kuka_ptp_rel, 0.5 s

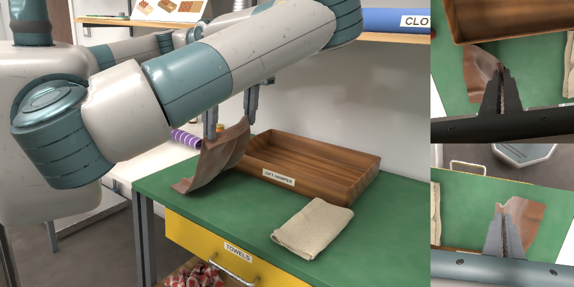R joints 112 8 -96 112 109 -80 79, 445 65 229, 0 0 -100, -37 93 0, 4. L joints 98 30 -84 94 97 -99 -93, 626 136 229, 0 0 -100, 37 -93 0, 6. Torso joints 643. Base. Camera 41 -682 529, 46 81 -36, 87 -48 3

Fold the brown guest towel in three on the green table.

R: PTP_REL {A1 0.62, A2 0.09, A3 0.40, A4 -0.44, A5 0.84, A6 -0.42, A7 -0.49}
R: GRIP(4.1)
L: PTP_REL {A1 0.55, A2 -0.23, A3 0.32, A4 -0.51, A5 0.49, A6 -0.59, A7 -0.15}
L: GRIP(4.7)
SET_torso({t1 42.4})
